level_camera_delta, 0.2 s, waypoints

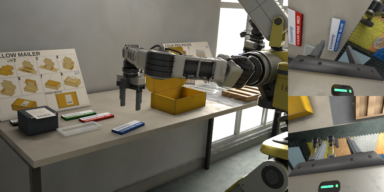R 520 251 1573, -12 99 12, 72 0 70, 65. L -41 375 1243, 0 100 0, 79 0 -62, 69. Base. Camera 474, 1 26 97, 100 -4 0

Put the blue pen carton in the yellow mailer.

R500500500 L499514500500499500500 B500500500
